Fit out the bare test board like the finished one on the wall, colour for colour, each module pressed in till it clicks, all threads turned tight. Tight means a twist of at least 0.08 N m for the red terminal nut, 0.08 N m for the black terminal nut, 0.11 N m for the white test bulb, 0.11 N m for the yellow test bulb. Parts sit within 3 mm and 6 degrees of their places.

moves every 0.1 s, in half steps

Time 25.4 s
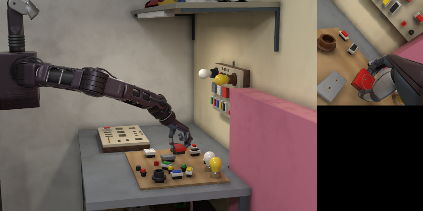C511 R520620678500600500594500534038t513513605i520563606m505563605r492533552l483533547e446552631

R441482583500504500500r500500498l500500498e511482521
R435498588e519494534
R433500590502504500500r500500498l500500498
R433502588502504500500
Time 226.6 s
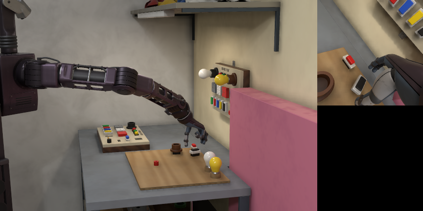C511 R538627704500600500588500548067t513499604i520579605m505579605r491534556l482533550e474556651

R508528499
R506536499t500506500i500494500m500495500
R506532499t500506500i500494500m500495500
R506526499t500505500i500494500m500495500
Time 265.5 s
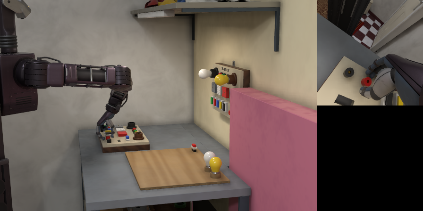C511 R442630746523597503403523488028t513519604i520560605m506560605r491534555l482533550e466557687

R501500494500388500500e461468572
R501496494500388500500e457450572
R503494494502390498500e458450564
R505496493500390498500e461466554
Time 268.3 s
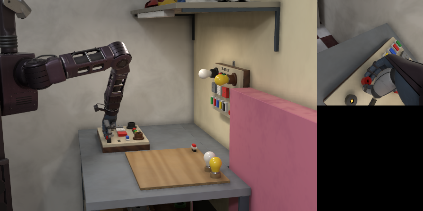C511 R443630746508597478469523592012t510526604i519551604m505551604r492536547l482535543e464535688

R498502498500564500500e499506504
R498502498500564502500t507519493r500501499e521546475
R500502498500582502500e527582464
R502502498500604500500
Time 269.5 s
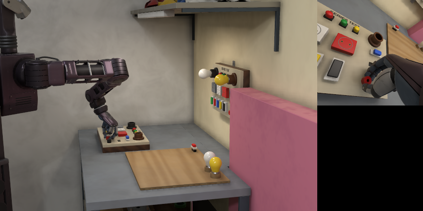C511 R443630746478597507592523469012t512527604i520552604m505551604r492536547l482535543e462551695

R500500498500578500500
R502500498500534500500
Rt505518494i499492497m500492497
hold
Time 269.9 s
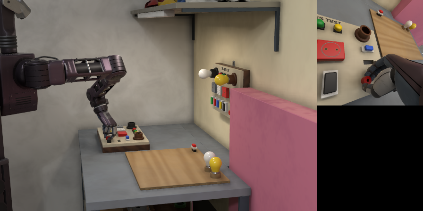C511 R443630746481597512582522447012t512527604i520552604m505551604r492536547l482535543e459548699

Rt504515495i499493498m500494498
R502502500500496500500t501506498i499498499m500498499
R502502500500490500500t500499500i500501500m500501500
R504502501502474500500t500497500i500503500m500504500
R504502501502454500500t500496500i500505500m500506500e477448525
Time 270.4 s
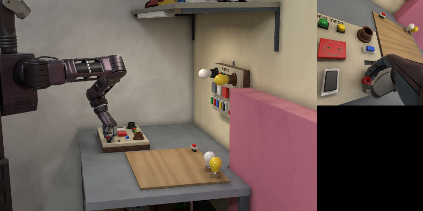C511 R443630746480597510586523455016t512525604i520553604m505552604r492536547l482535543e459548699

R502500502500426500500t500494500i500507501m500507501r500499501l500499503
R500498500500406500500i500504501r500498505
R500500500500392500500i500502501r500499504l501498503e515492478
R500502500500390500500r500500504l501499504e527518464
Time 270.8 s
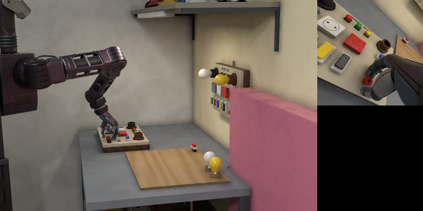C511 R443630746477597497596523513027t512519604i520559605m505559605r492535550l482533546e460540697

R500502500500390500500r500499504e535534449
R500502500502392500500r500499504e530528452
R498502500502392500500l500500501e519516463
R496502501500390500500i500501500l500500501e513512474
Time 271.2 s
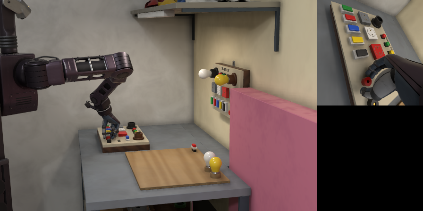C511 R443630746486597482559522578028t512519604i520559605m505559605r492534555l482533549e467545685

R496502499500390500500
R495502497500392500500
R497502496500400500500
R498502498500410500500
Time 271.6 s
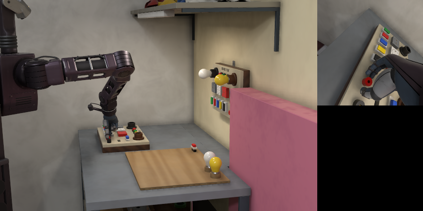C511 R442630746502597477490523597028t512519604i519559605m505559605r492534555l482533550e468543682

R500502498500416500500e496514513
R497502496500414500500i501501500
R497502492500408500500
R497502492500402500500
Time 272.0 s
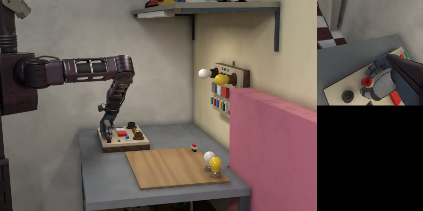C511 R442630746515597483436523573028t512519604i520559605m505559605r492534555l482533550e469549681

R499502494500394500500t501500500
R499502494500390500500e478528545
R499502494500388500500
R499502494502388500500e469510557
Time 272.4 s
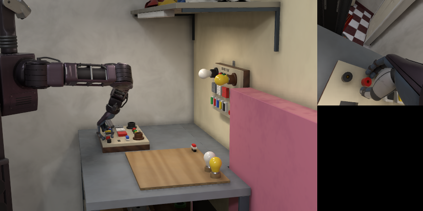C511 R442630746522597498403523508028t513519604i520560605m505559605r492534555l482533550e466556687

R501502492502390500500e466494563
R503498492500390500500e461468568
R503494494500390498500i499500500e457458570
R503494495500390498500e456456564
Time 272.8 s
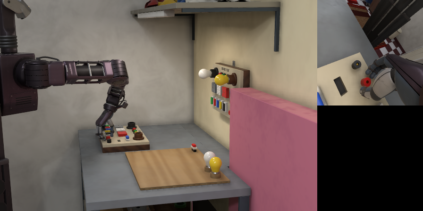C511 R442629746517597515426523437028t513519604i520560605m505559605r492534555l482533550e460551697

R505498495500394500500e459466552
R503500495500424500500
R501502496
R501502496500492500500i501500500
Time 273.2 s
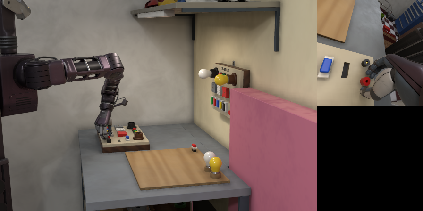C511 R443629746507597521468523408028t513519604i519560605m505559605r492534555l482533550e456547702

R501502496500500500500
hold
R500500498
hold
R498500498
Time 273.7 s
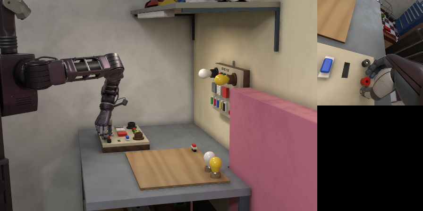C511 R443629746507597521468522408028t513519604i520560605m505559605r492534555l482533550e456547702

hold
hold
hold
R501506496500502500500t500509500i500491500m500491500
R503508494500506500500t500511500i500489500m500489500
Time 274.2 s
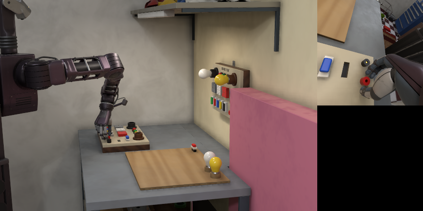C511 R442629746508597521468522408025t513520604i520558605m505557605r492534555l482533550e456547703

R503508494502508500500t500510500i499490500m500493500
R501504496502512500500t500503499i499500499m500500499
R499502496500526500500t502511496i499498498m500499498r500500498l500501498
R498502498500548502500t503519493i499495497m499495497l501500498
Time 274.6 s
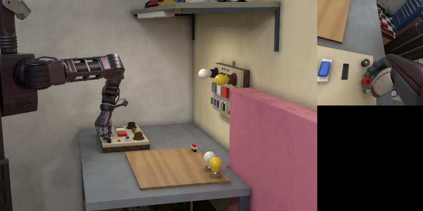C511 R443630746510597521458523412014t512525604i520552605m505551604r492534555l482533549e457548702

R498502498500578502500t503519493i499494498m499494497r500500497l501500498e505504495
R497502496500604500500t504519493i499492497m499492497l501500498
R498502498500616500500r500500498
R498502498500620500500r500500498l500500498
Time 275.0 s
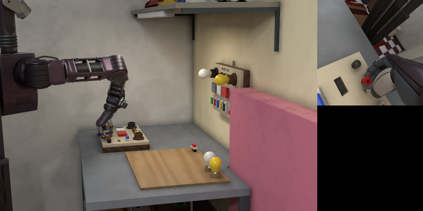C511 R443630746521597510413523457011t511526604i520551604m504550604r492534552l483533547e461549696

R498502500500620502500i498493498r500500498l500500498
R500502500500622502500r500500498
R500502500502622500500e518484467
R500502500500620500500i499492498r500501498l500501498
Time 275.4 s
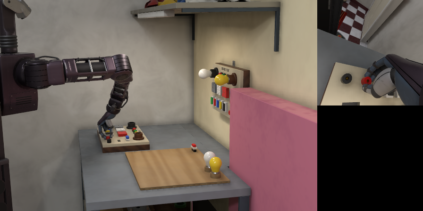C511 R443630746522597491410523537011t511527604i519551604m504550604r492534550l482533545e466547687

R500502500500610502500
R500502500500600502500
R500502498502586500500
R502502498500570500500r499501499l500501499e462440548
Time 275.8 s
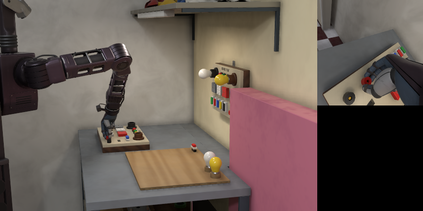C511 R443630746511597480456522587011t510526604i520550605m504550604r492535548l482534543e463534690

R501502496500556502500e483480521
R499502496500554502500e507516493
R499502496500554500500e519542479
R500504498500574500500e531580461
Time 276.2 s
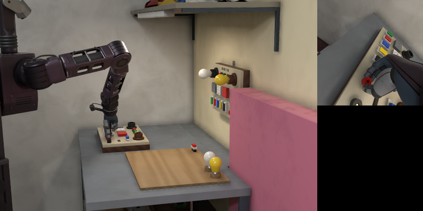C511 R443630746501597478493523597011t510526604i520550605m504550604r491535547l482535542e465536687

R502502498500598500500e524592468
R505502495500616500500
R505502495500620500500
R503502495500620500500e477516552
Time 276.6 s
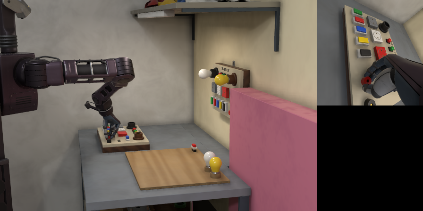C511 R443630746485597482562523575011t511527604i520551605m504550604r491535547l482535542e468550682

R501502496500618500500
R501502494500620500500
R501502494500620500500
R501502492500622500500t506519493r500501500
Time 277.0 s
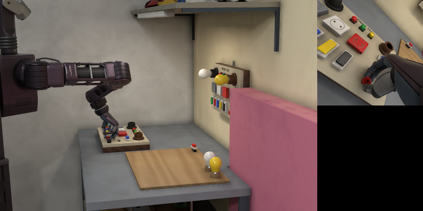C511 R443630746477597499597523504011t511527604i520551605m504550604r491535547l482535542e464553691

R499502494500618500500
R499502496500582500500
R501502496500536500500
hold
